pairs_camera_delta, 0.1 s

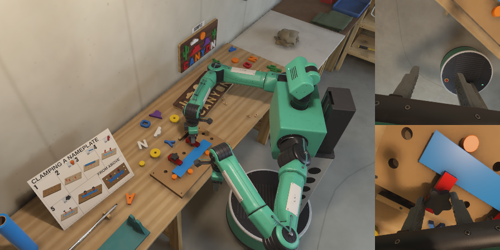R 29 70 1693, 2 68 74, 7 73 -68, 43. L 129 251 1351, -1 67 74, 18 -73 66, 62. Base. Camera 1397, 0 -66 -75

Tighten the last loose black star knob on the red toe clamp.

R: position x=+2 y=+0 z=+0 rotation rx=+1.1 ry=+19.0 rz=+19.9 grip=-10 | L: position x=+0 y=+0 z=+0 rotation rx=-0.1 ry=+0.0 rz=+0.0 | base forward=+0 left=+0 turn_left=+0.0
